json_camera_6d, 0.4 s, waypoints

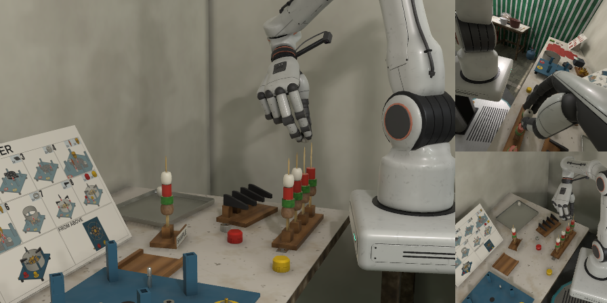R 185 -49 1529, 29 95 8, -38 19 -91, 16, tips 22 47 177, 34 84 178, 9 86 178, -14 58 86, -30 57 78. Base. Camera 522, 0 -98 -21
{"arm": {"position": [0.185, -0.049, 1.529], "rotation": [0.878, -0.237, -0.417, -0.379, 0.190, -0.906], "gripper": 0.016, "thumb": [0.022, 0.047, 0.177], "index": [0.034, 0.084, 0.178], "middle": [0.009, 0.086, 0.178], "ring": [-0.014, 0.058, 0.086], "little": [-0.030, 0.057, 0.078]}, "base": [0.000, 0.000, 0.000]}

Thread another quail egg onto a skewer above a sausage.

{"arm": {"position": [0.186, -0.042, 1.535], "rotation": [0.878, -0.237, -0.417, -0.379, 0.189, -0.906], "gripper": 0.002, "thumb": [0.022, 0.053, 0.176], "index": [0.033, 0.082, 0.177], "middle": [0.009, 0.083, 0.176], "ring": [-0.014, 0.058, 0.087], "little": [-0.030, 0.057, 0.078]}, "base": [0.000, 0.000, 0.000]}
